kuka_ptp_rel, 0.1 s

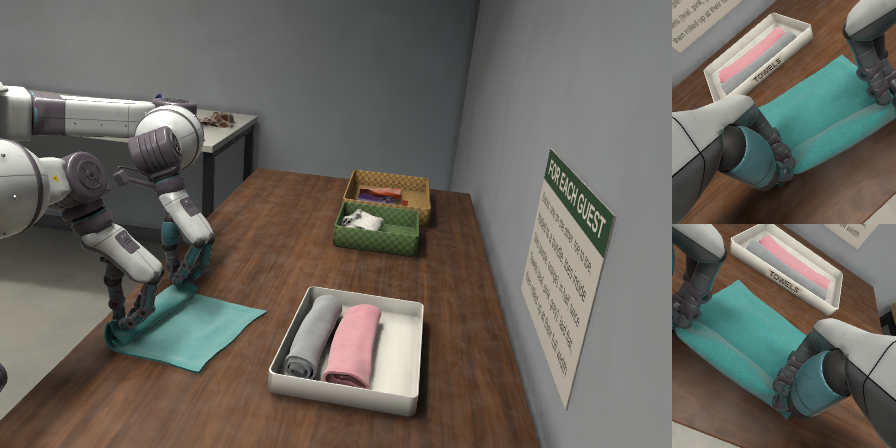R joints 138 53 -105 127 66 -74 82, 644 -137 856, -17 4 -98, 98 -4 -18, 0, tips 21 45 154, 30 64 155, 6 62 155. L joints 121 43 -85 120 64 -81 67, 668 42 857, -18 0 -98, -96 21 18, 0, tips 21 -50 154, 30 -62 155, 6 -63 154. Torso joints 291. Base. Camera 1093 -1069 1402, -10 94 -33, 99 14 9

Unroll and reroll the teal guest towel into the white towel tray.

R: PTP_REL {A1 -0.09, A2 -0.21, A3 0.42, A4 -1.62, A5 2.69, A6 0.07, A7 -1.63}
L: PTP_REL {A1 0.05, A2 -0.53, A3 0.46, A4 -1.91, A5 2.55, A6 -0.19, A7 -1.62}
